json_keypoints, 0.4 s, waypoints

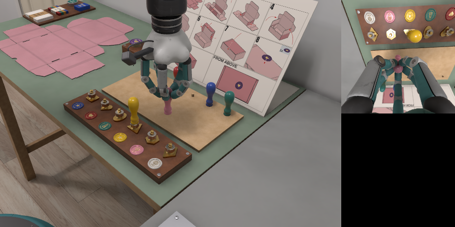R 577 -220 113, 1 0 -100, 68 73 0, 17, tips 0 -16 146, 15 -5 146, 9 14 146, -10 14 146, -16 -5 145. Camera 248 -753 527, 43 67 -61, 85 -53 1
{"arm": {"points": [576.0, -219.7, 232.6, 564.4, -233.4, 112.6, 589.5, -206.4, 112.7], "thumb": [0.0, -16.2, 145.5], "index": [15.3, -5.1, 146.1], "middle": [9.2, 13.7, 146.0], "ring": [-9.7, 13.5, 145.5], "little": [-16.3, -5.0, 145.4]}}

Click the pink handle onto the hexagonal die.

{"arm": {"points": [517.6, -254.6, 235.7, 506.0, -266.6, 115.7, 530.0, -242.1, 115.8], "thumb": [0.0, 8.8, 128.4], "index": [-17.8, 6.8, 118.1], "middle": [-10.7, -16.3, 119.0], "ring": [10.4, -14.5, 119.5], "little": [15.6, 4.2, 119.4]}}
